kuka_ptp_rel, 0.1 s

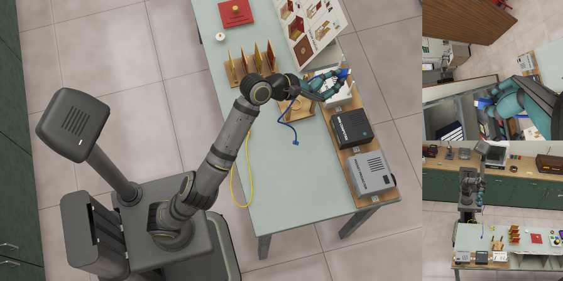R joints 18 28 80 47 103 -67 6, 596 144 632, 93 30 20, 32 -44 -84, 7, tips 13 29 104, 20 48 105, 5 49 106. Torso joints 584. Base. Camera 234 -358 1705, 2 37 -93, 97 -24 -8

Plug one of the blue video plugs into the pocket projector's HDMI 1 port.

PTP_REL {A1 4.45, A2 -0.23, A3 1.86, A4 3.76, A5 1.93, A6 1.84, A7 1.25}
GRIP(0.0)
